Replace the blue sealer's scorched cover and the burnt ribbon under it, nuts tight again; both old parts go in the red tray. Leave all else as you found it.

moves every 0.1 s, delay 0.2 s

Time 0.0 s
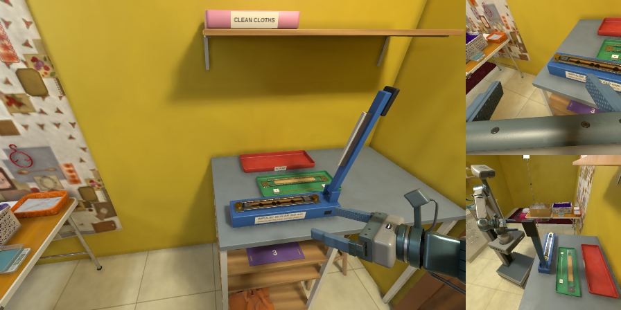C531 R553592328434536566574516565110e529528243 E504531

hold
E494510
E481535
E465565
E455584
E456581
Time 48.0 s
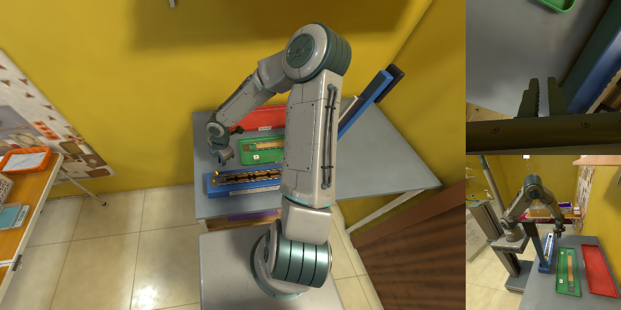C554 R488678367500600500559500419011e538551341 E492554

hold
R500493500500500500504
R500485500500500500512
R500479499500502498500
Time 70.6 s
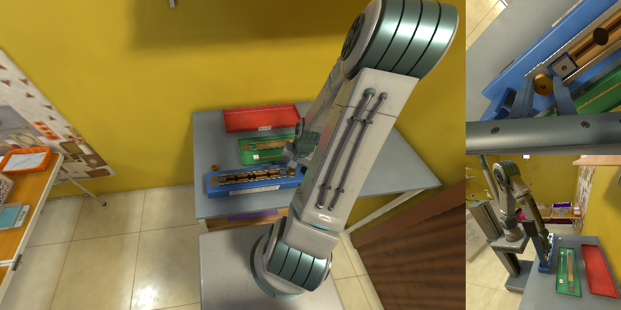C554 R558671354500600500405500530025e552533316 E492554

R500500502500445500500e520503495
R500500502500445500500
R499500501500444500500
R499500501500446500500
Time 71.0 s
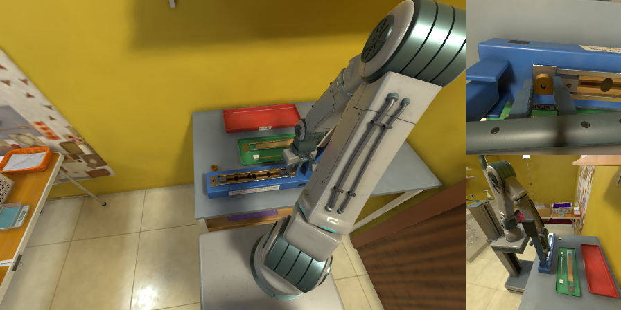C554 R558671354500600500411500454025e560534314 E492554

R499500501500454500500
R499500501500466500500
R499500501500481500500
hold
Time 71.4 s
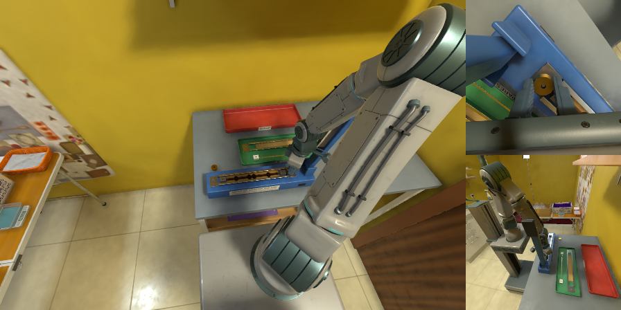C554 R558671354500600500457500410025e566535312 E492554

R499500501500499500500
hold
R499500501500502500511
R499500501500513500500
R499500501500526500500
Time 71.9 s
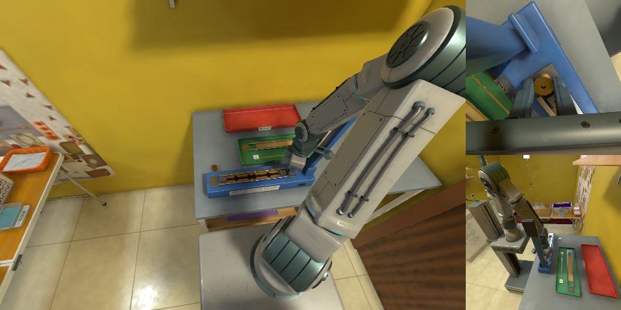C554 R558671354500600500463500407026e566535312 E492554

R499500500500540500500
R500500499500549500500
R500500500500554500500
R500500500501555500500
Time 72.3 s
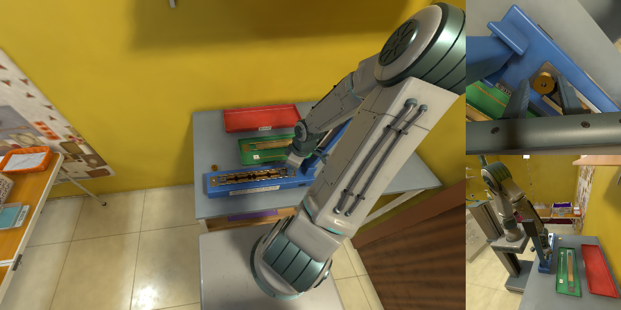C554 R558671354500600500429500429036e561534314 E492554

R500500500500556500500
R500500500500555500500
R500500500500555500500e487499504
R500500500500555500500
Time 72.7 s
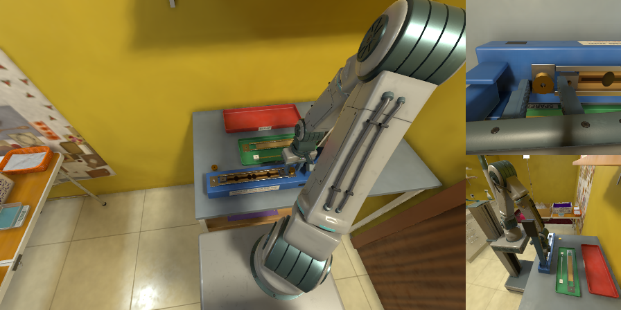C554 R558672354500600500400500500036e554533316 E492554

R500499499500556500500
R500499500500555500500
R499500500500555500500
R500500500500555500500
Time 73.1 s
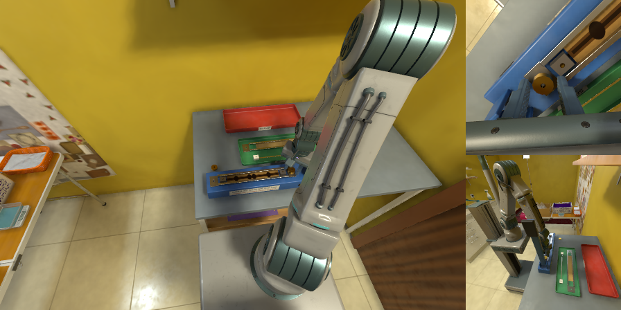C554 R558671354500600500429500571036e548533317 E492554

R500500500500555500500
R500500500500553500500
R500500500500545500500
R500500500500532500475
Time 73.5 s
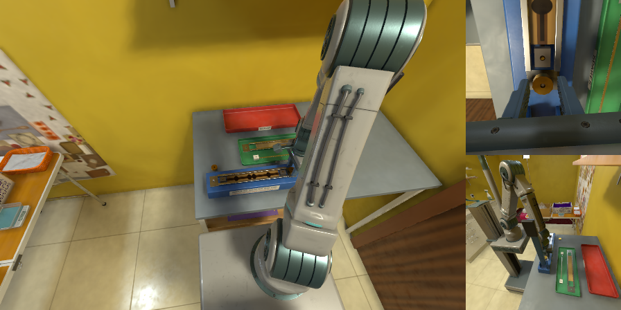C554 R558671354500600500500500600036e541533320 E492554

R500500500500507500500
R500500500500483500500
R500500500500462500500
R500500500500450500500
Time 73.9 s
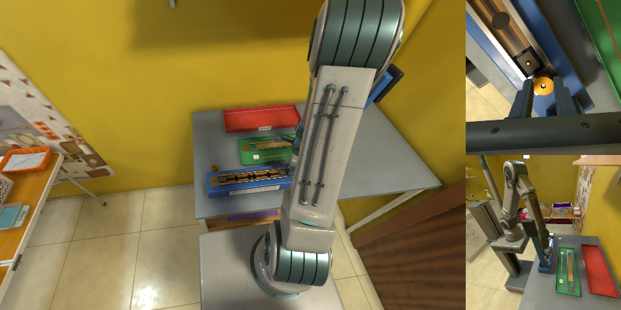C554 R558671354500600500525500597025e540533320 E492554

R500500500500445500500
R500500501501444500500
R500500501500445500500e520500494
R500500501500445500500
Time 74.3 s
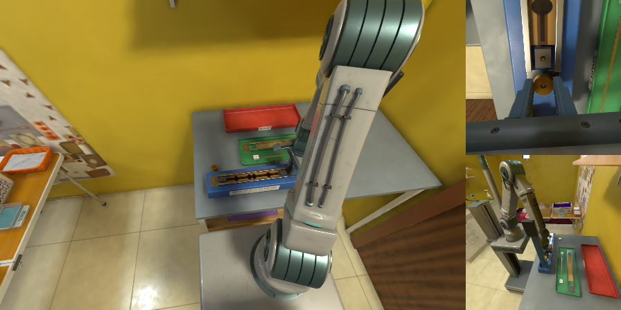C554 R558671354500600500462500593025e546532318 E492554

R500500501500445500500
R500500501500444500500
R500500501500444500500
R500500501500445500500
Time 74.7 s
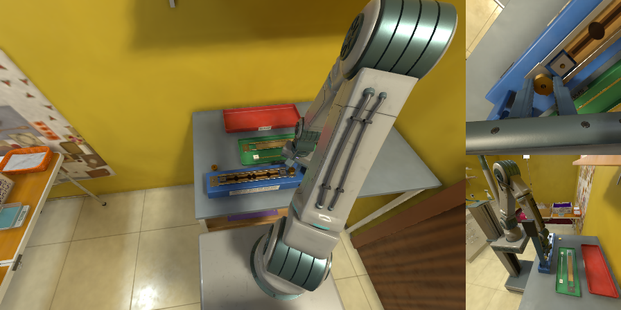C554 R558671354500600500408500539025e553533316 E492554

R500500501500445500500
R499500501500445501500
R499500501500445501500
R499500501500446500500
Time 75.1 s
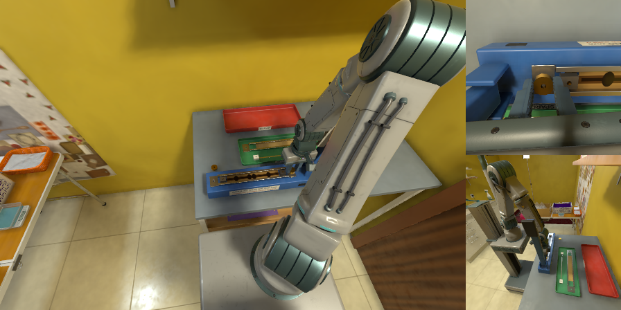C554 R558671354500600500407500463025e560534314 E492554

R499500501500454500500
R499500501500465500500
R499500501500481501500
R499500501500493501500
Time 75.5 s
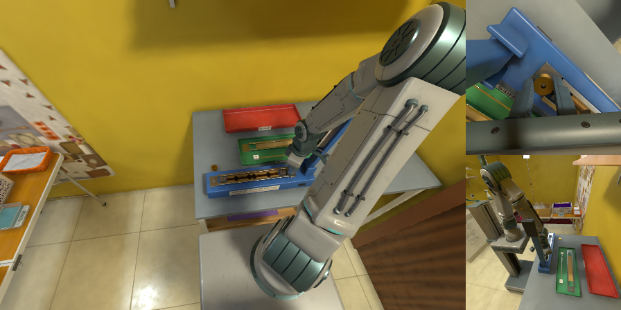C554 R558671354500600500457500410025e565535312 E492554

hold
hold
R499500501500513500511
R499500501500526500500
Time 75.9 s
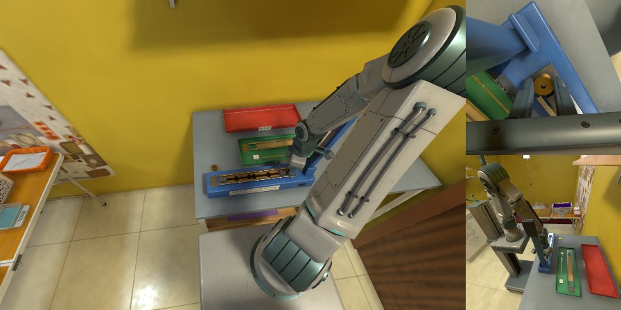C554 R558671354500600500464500407025e566535311 E492554

R499500500500541500500
R499500499500550500500
R500500500500555500500
R500500500500555500500
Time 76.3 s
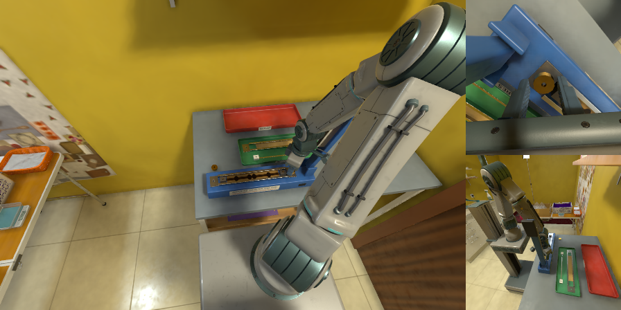C554 R558671354500600500429500429036e561534313 E492554

R500500500500555500500
R500500500500555500500e487498504
R500500500500555500500
R500500500500555500500
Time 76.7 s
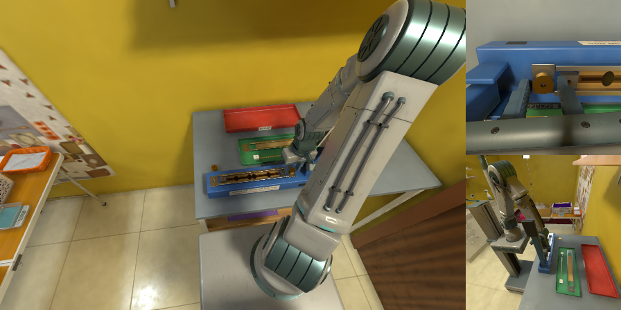C554 R558671354500600500400500500036e554533315 E492554

R500500500500555500500
R499500500500555500500
R500500500500555500500
R500500500500555500500
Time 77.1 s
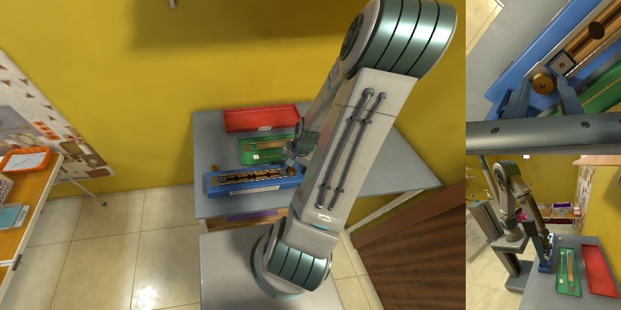C554 R558671354500600500429500570036e548533317 E492554

R500500500500555500500
R500500500500554500500
R500500500500546500500
R500500500500532500475
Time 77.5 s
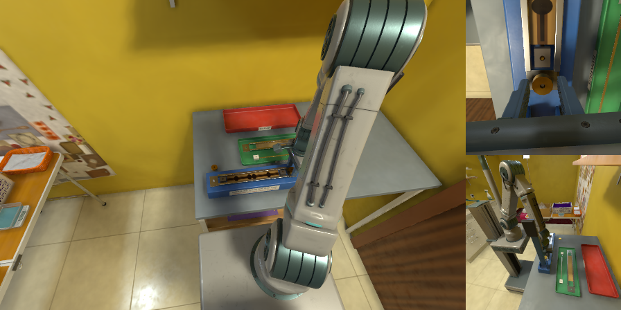C554 R558671354500600500509500600036e541533320 E492554

R500500500500507500500
R500500500500482500500
R500500500501462500500
R500500500501450500500
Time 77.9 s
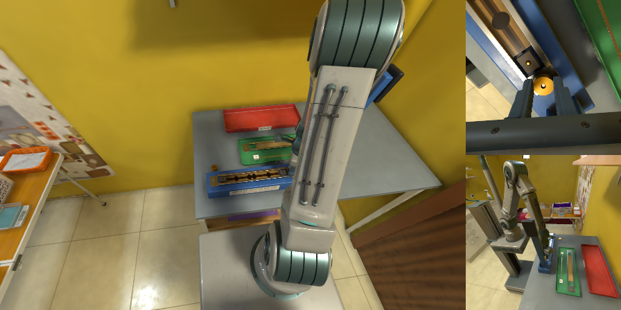C554 R558671354500600500530500595025e540533320 E492554

R500500500500445500500
R500500501500444500500
R500500501500445500500e519500494
R500500501500445500500
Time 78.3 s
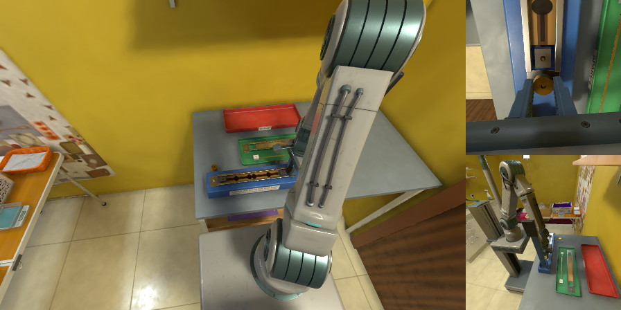C554 R558671354500600500462500593025e546532318 E492554

R500500501500445500500
R500500501500444500500
R500500501500444500500
R500500501500445500500
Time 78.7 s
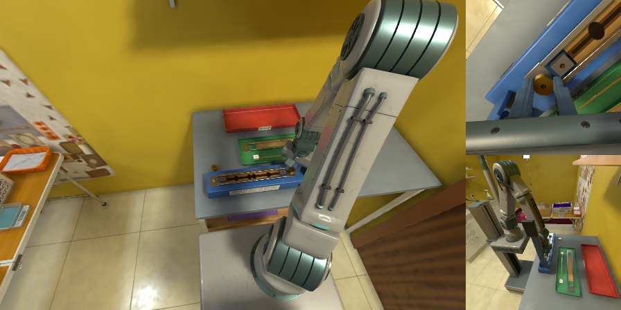C554 R558671354500600500408500539025e553533316 E492554

R500500501500445500500
R499500501500444500500
R499500501500444500500
R499500501500446500500
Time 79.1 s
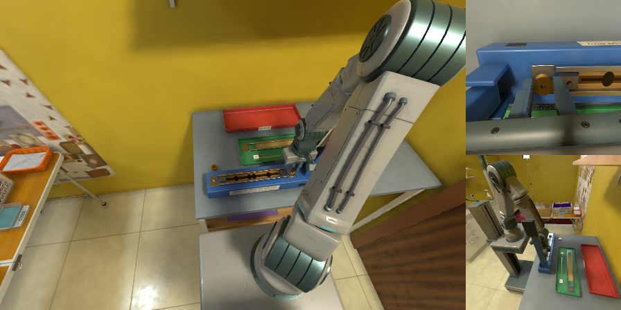C554 R558671354500600500407500463025e559534314 E492554

R499500501500455501500e520504494
R499500501500466501500
R499500501500480500500
hold
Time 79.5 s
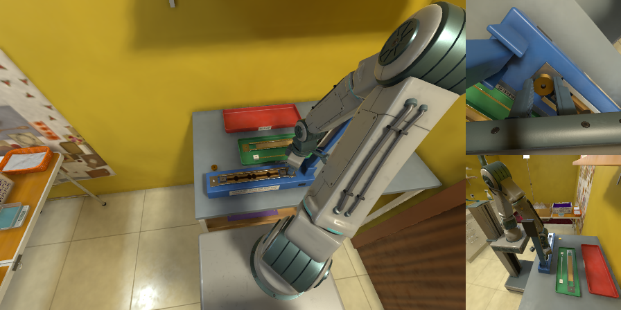C554 R558671354500600500453500412025e566535312 E492554

hold
R499500501500513501511
R499500501500526501500
R499500500500541500500
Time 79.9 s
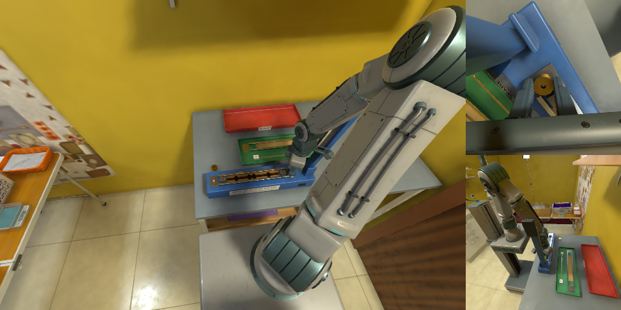C554 R558671354500600500463500407026e566535312 E492554

R500500499500550500500
R500500499500555500500
R500500500500555500500
R500500500500555500500
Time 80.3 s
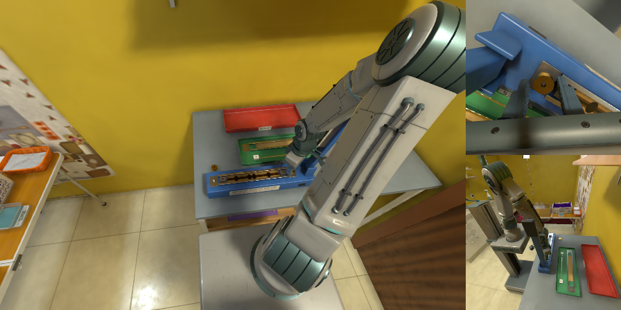C554 R558671354500600500412500453036e560534314 E492554

R500500500500555500500
R500499500500555500500
R500499500500555500500
R500500500500555500500
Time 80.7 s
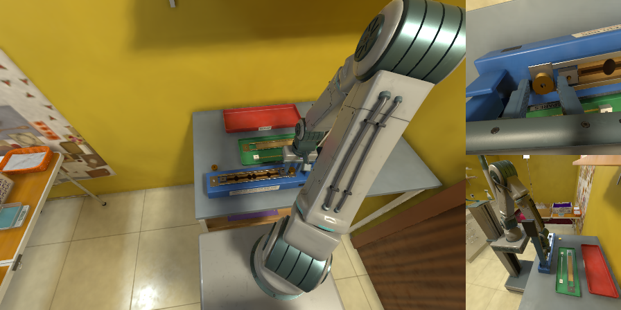C554 R558671354500600500402500519036e553533316 E492554

R499500500500555500500
R500500500500555500500e486500505
R500500500500555500500
R500500500500555500500
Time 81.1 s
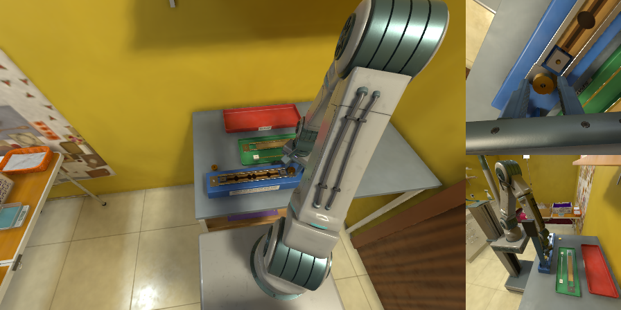C554 R558671354500600500444500583036e546532318 E492554

R500500500500554500500
R500500500500546500500
R500500500500532500475
R500500500500507500500
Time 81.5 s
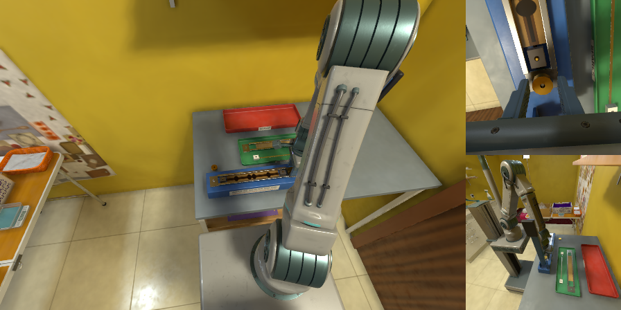C554 R558671354500600500518500598036e540533320 E492554

R499500500500482500500
R500500500500461500500
R500500500500450500500
R500500500500445500500
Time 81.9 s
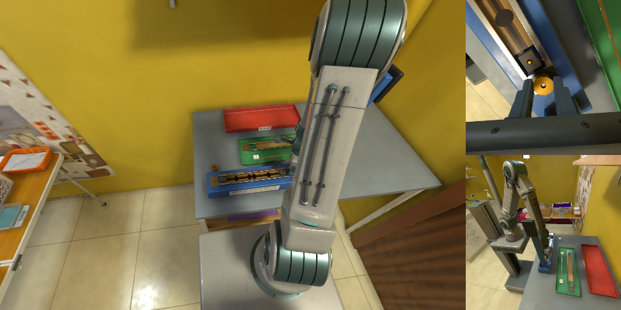C554 R558671354500600500518500598025e541533320 E492554

R500500501500444500500e519500494
R500500501500445500500
R500500501500445500500
R500500501500445500500
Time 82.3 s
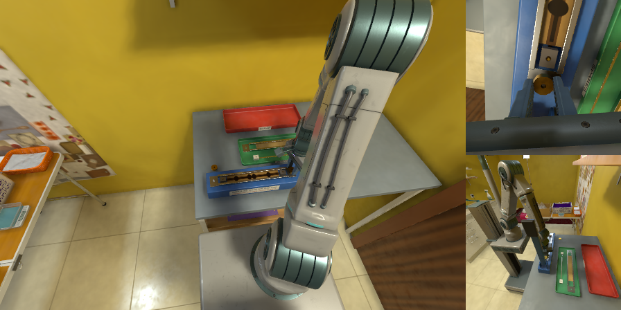C554 R558671354500600500445500583025e548532317 E492554

R500500501500444500500
R500500501500444500500
R500500501500445500500
R500500501500445500500
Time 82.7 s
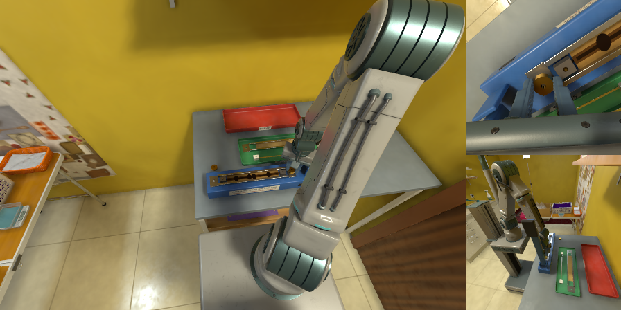C554 R558671354500600500402500520025e554533315 E492554

R499500501500445500500
R499500501500444500500e521504494
R499500501500446500500
R499500501500454501500
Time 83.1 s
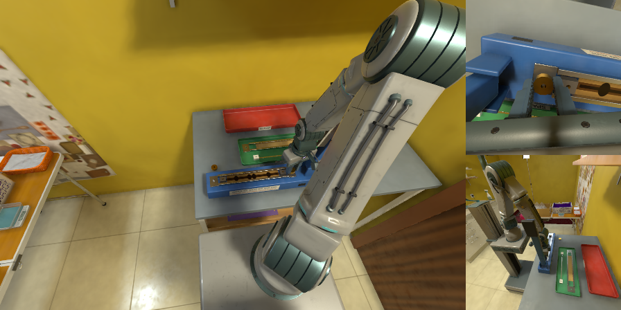C554 R558671354500600500422500437025e561534313 E492554

R499500501500466501500
R499500501500481501500
R499500501500493500500
hold
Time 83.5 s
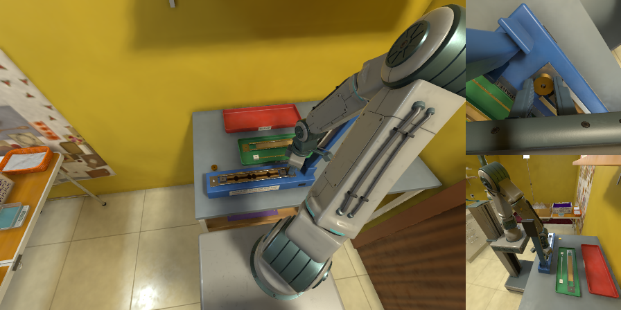C554 R558671354500600500461500408025e567535311 E492554

hold
R499500501500512501511
R499500501500526500500
R500500500500541500500
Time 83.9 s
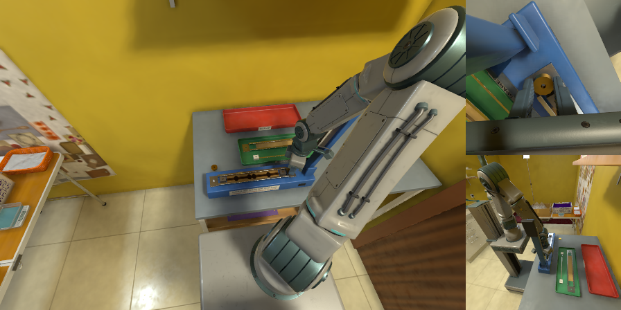C554 R558671354500600500463500407030e566535311 E492554

R499500500500550500500
R500500499500555500500
R500500500500555500500
R500500500501555500500
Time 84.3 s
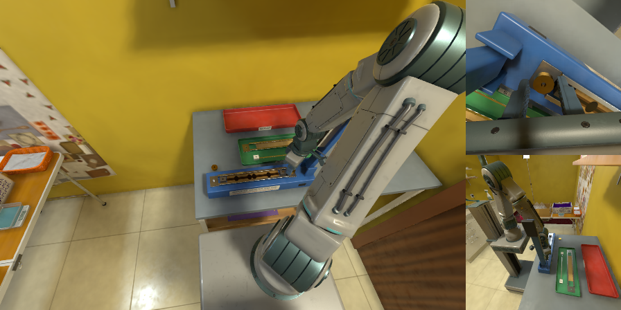C554 R558671354500600500417500444036e560534314 E492554

R500500500500555500500
R500500500500555500500
R500500500500555500500
R500500500500555500500
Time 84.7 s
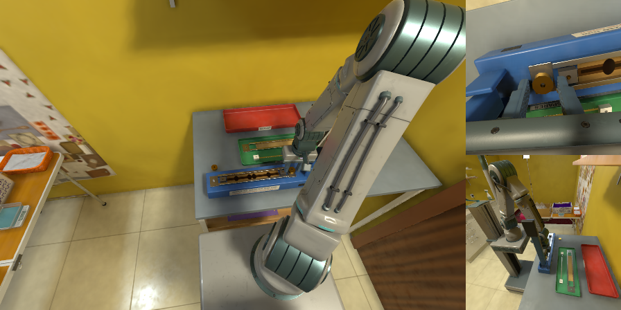C554 R558671354500600500402500519036e553533316 E492554

R500500500500555500500
R500500500500555500500
R500500500500555500500
R500500499500555500500e487500504
